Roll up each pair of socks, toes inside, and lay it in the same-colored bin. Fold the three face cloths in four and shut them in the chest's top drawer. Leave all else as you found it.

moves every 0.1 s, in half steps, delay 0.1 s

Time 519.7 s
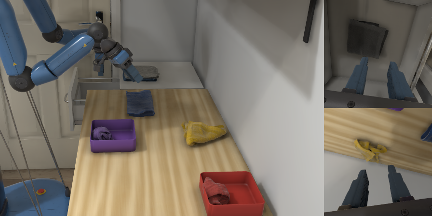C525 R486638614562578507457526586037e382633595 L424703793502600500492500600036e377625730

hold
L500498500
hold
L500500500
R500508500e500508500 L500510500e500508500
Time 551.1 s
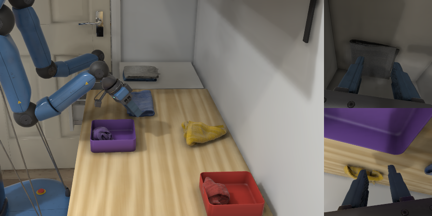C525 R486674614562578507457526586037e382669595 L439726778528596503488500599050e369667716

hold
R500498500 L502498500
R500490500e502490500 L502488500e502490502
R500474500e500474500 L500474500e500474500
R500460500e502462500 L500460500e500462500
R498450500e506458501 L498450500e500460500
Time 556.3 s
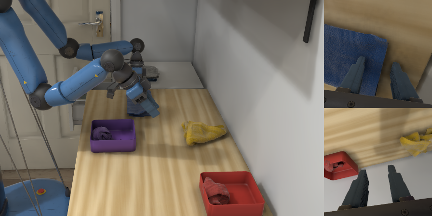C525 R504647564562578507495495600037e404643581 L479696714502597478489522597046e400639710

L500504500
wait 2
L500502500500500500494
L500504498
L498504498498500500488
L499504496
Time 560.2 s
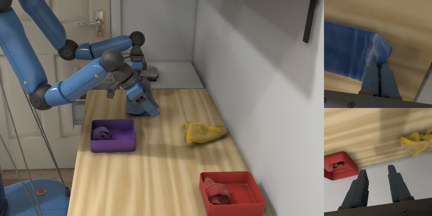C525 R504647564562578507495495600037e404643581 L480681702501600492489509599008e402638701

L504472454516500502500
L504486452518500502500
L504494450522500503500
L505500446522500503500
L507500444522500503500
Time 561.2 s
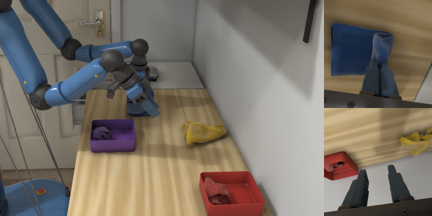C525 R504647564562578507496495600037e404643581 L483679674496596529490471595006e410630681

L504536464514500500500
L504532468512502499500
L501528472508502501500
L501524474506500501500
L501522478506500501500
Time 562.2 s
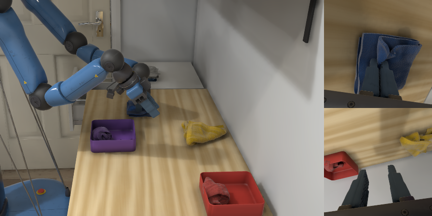C525 R504647564562578507495495600037e404643581 L484692662495591542491458590006e416621670

L500500502
L499498506502500500511
L499496508
L499494508500500500520
L499494506
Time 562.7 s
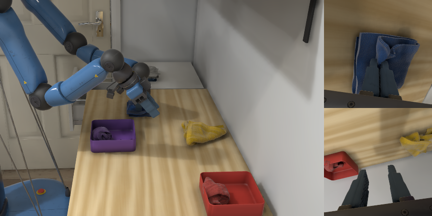C525 R504647564562578507495495600037e404643581 L484691664495590542491457590015e416622671

L500498504
hold
hold
L499498488498500500500
L501498476496500500500
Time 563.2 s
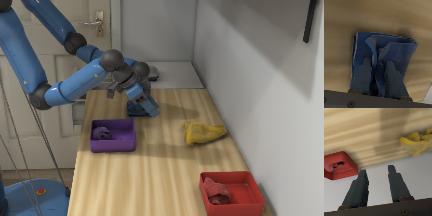C525 R504647564562578507495495600037e404643581 L484691664495591542491458590026e416622672

L502498466494500499503
L505498462494500499504
L504496468496500500500
L503492478496500500513
L499482490494500499500
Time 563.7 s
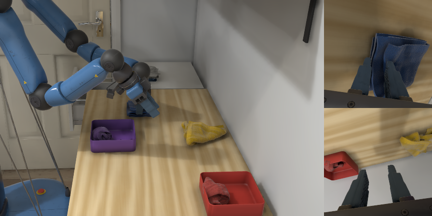C525 R504647563562578507495495600037e404643581 L485690655496593538491462592039e418617667

L498470500494500499505
L496470503496500500500
L498474504
L498486504498500500500
hold
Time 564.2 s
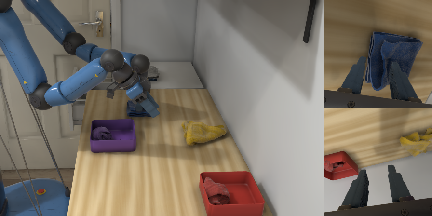C525 R504647564562578507495495600037e404643581 L485683655496594534490466593044e415621670

L500500500
hold
L500500502500500500504
L497510506
L497520512500500500510
L496530516
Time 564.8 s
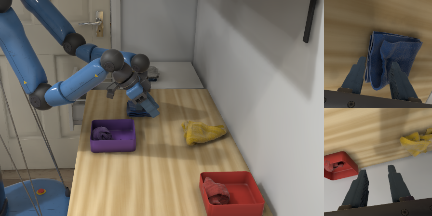C525 R504647564562578507495495600037e404643581 L484685656496594534490466594044e415622670

L496536518500500500510
L499532512
L500526504
L500518500
L500514500
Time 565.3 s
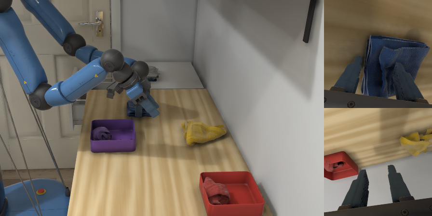C525 R504647564562578507495495600037e404643581 L484693659496594534490466593056e415623671

L500510500
L500506500
hold
hold
hold
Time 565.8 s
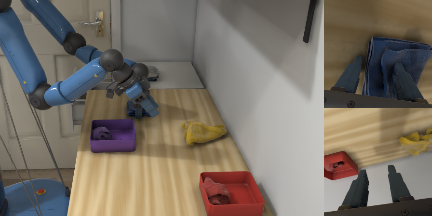C525 R504647564562578507495495600037e404643581 L484694659496594534490466594056e415622671

L500506502502500500493
L500506504502500500486
L499508506
L499510510500500500479
L499508512
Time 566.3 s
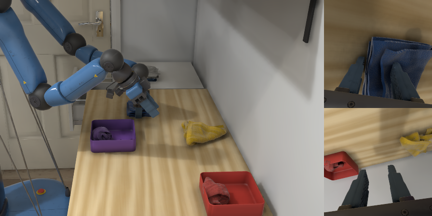C525 R504647563562578507496495600037e404643581 L484695659497594534491466594035e415623672

L497504512502500500490
L496502514502498500490
L499500508500498500494
L499500508
L499498508500500500490
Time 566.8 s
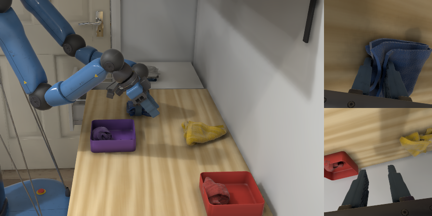C525 R504647564562578507495495600037e404643581 L484695661496594534490466593025e414624673

L499498510
L499498508500500500491
R500500500 L499498508
L497500506
hold
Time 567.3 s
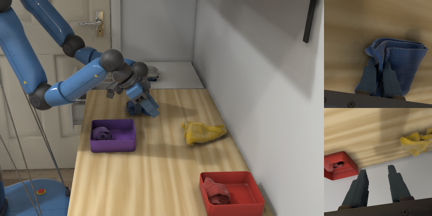C525 R504647563562578507495495600037e404643581 L483695664497594534490466593013e413625674

L500502502500500500495
hold
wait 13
L498492504
L497482508498502502500
L496472514496502501500
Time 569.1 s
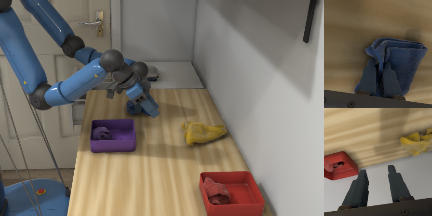C525 R504647563562578507495495600037e404643581 L483694664497594534490466593013e413626675

L494460519496500500500
L493452525497500496500
L492450531497502494500
L489442539495504489500
L486436547496504485500
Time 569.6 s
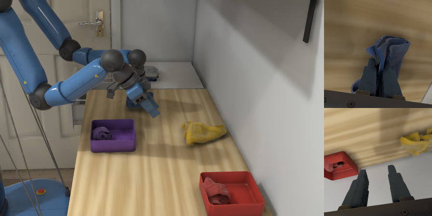C525 R504647564562578507495495600037e404643581 L482681671501595530490470595013e405634682

L481440552496504483500
L477450558496504483490
L470466565496504485500
L465482570498502488500
L458490575499502490495
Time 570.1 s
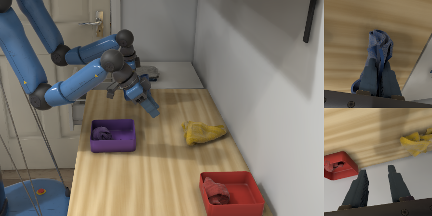C525 R504647564562578507495495600037e404643581 L475668687516595525490476597011e392643691

L452492581499502490495
L447492584499502490495
L443494586499502492500
L442498581499502494500
L442500577499502496500
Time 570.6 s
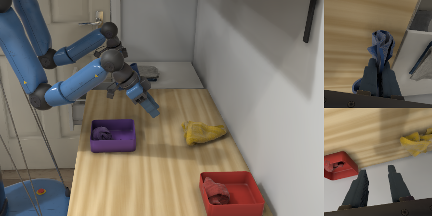C525 R504647564562578507495495600037e404643581 L462666708525594524490478597011e377649698

L440500577
L436502577500500498500
L434502575
L436502575
L444504576
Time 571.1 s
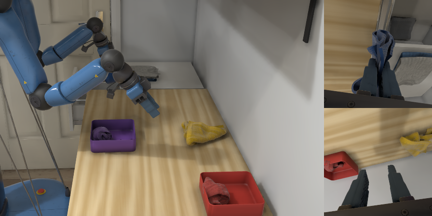C525 R504647564562578507495495600037e404643581 L443667731528593523490479597011e358651700

L452506579
L457508583501498504500
L461514586501496510500
L467522589501496512500
L469530591502498514500
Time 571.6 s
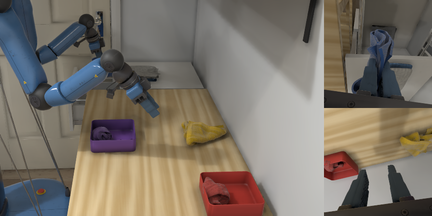C525 R504647563562578507495495600037e404643581 L431669754524594523489478597011e358651702

L471536591502498514500
L471540589500496514500
L475544586502496514500
L478546584502496514500
L480552582502496512500
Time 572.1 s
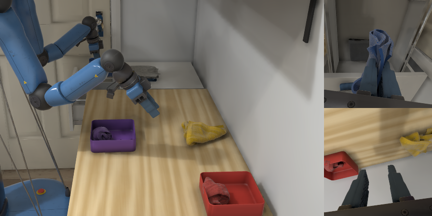C525 R504647564562578507495495600037e404643581 L423680779510596525490476597011e365650711

L484560583505496511500
L484568579507498511500
L485572575507498511500
L488572561507498509500
L492568545507498509500
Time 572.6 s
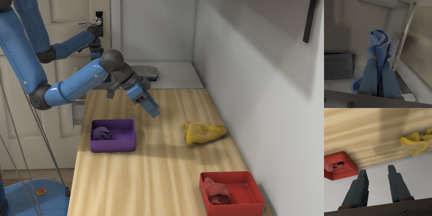C525 R504647564562578507495495600037e404643581 L417699800500596529490471595011e370648720

L496562532507498505500
L499558522508500501500
L500556514508500501500
L499552512508500501500
L501540508506500501500
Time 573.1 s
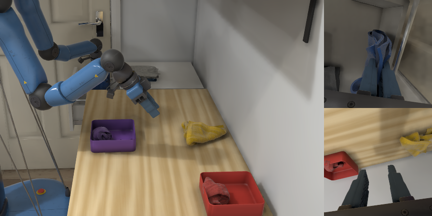C525 R504647564562578507495495600037e404643581 L416716808496594535490465593011e372646724

L501526504504500500500
L500512500
hold
hold
hold
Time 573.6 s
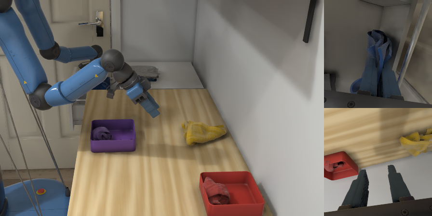C525 R504647564562578507495495600037e404643581 L416721809496593537490463592011e373646724

L500500500
L500500500502500500500
hold
hold
hold
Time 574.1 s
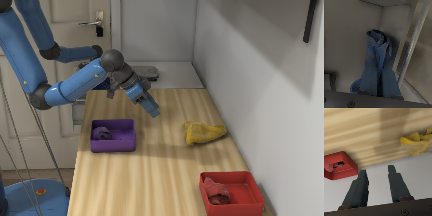C525 R504647564562578507495495600037e404643581 L416721808496593538490462592011e373646724

hold
hold
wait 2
L500508500
L500520500502500500500
L498530500506500501500
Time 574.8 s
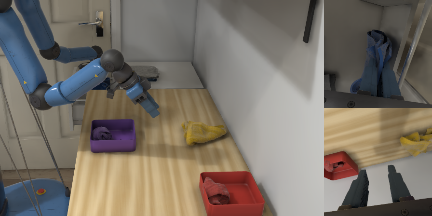C525 R504647564562578507495495600037e404643581 L416723809496592538490462592011e373646725

L498536498506500501500
L499538494504500500500
L501536490504500500500
L502536482504502499500
L503536476504502499500
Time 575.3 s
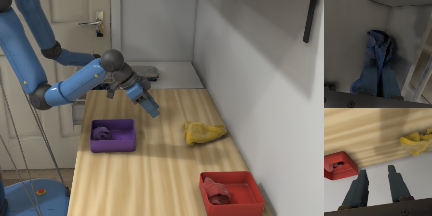C525 R504647564562578507495495600037e404643581 L416733807495591541490458590011e375645725

L501534474504500500500
L501530474
L503530474
L503528474498500500500
L503524474496500500500
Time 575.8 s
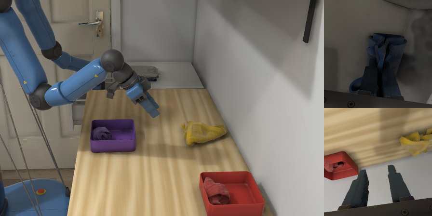C525 R504647564562578507495495600037e404643581 L417742800495590543491457590010e375646724

L503522476496500500500
L500520482496500500500
L499518488494500499500
L501514492494500499500
L500510496496500500500
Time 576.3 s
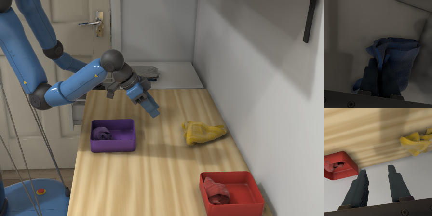C525 R504647564562578507495495600037e404643581 L418748795496592539490461592010e378645725

hold
L500502500498500500500
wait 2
L498504498498500500505
L499506496498500500510
L499508494
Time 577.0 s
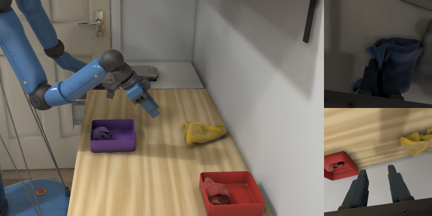C525 R504647563562578507495495600037e404643581 L418749794496593538490462592012e378644726

L501510492500500500513
L501506492
L501502490500500500510
L500500486
L499502478498500500510
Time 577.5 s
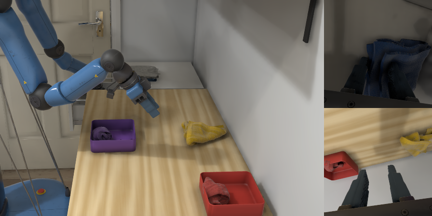C525 R504647564562578507495495600037e404643581 L418749793496592538490462592042e378644725

L500498482
L498496484
L499486492
L500474498
L500464500
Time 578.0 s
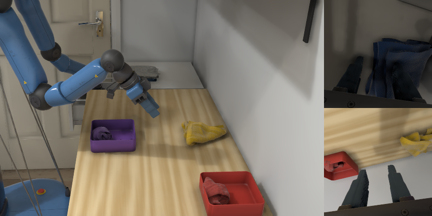C525 R504647563562578507496495600037e404643581 L418747789496593538491462592052e374647719

L500460500498500500500
L502454502490500497500
L503446504483502492497
L505438509479502491500
L504434513481502492500
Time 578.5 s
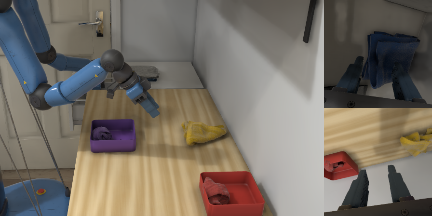C525 R504647563562578507495495600037e404643581 L419736789500595531490469595052e370649716

L504442515485500494500
L503456510488500497500
L501476506494500497500
L502492502
hold
